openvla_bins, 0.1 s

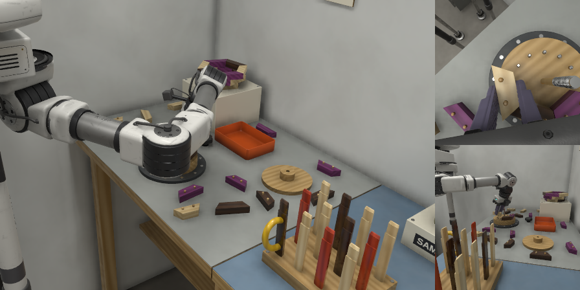R -119 11 1328, -47 80 37, -12 -47 87, 25. Base. Camera 1587, 5 -88 -47

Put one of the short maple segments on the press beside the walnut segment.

128 132 130 128 128 128 1 128 128 128
